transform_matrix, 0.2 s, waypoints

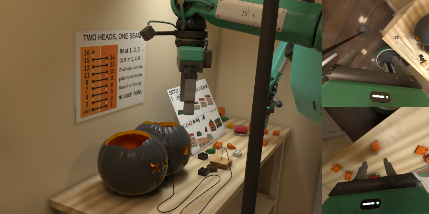R 120 -538 840, 3 -5 -100, 80 61 0, 49. L 566 419 1164, 0 0 -100, 0 -100 0, 110. Base. Camera 636 1219 1345, -2 -97 -24, -100 1 5
right matrix: -0.605 0.795 0.033 0.120 0.794 0.606 -0.049 -0.538 -0.059 -0.004 -0.998 0.840; gripper: 0.049
left matrix: 1.000 0.001 -0.002 0.566 0.001 -1.000 -0.002 0.419 -0.002 0.002 -1.000 1.164; gripper: 0.110
base: 0.000 0.000 0.000

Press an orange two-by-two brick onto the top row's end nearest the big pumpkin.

right matrix: -0.734 0.678 0.046 0.108 0.676 0.735 -0.049 -0.513 -0.067 -0.005 -0.998 0.821
left matrix: 1.000 0.001 -0.001 0.566 0.001 -1.000 -0.001 0.418 -0.001 0.001 -1.000 1.164
base: 0.000 0.000 0.001
